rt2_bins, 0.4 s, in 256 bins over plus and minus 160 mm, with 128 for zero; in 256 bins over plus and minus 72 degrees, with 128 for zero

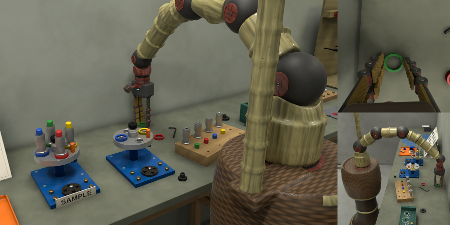R 779 -26 23, -1 0 -100, -98 -22 1, 40. Base. Camera -416 675 618, 76 -53 -37, -57 -82 1

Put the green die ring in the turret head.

0 128 128 160 128 128 128 196 128 128 128
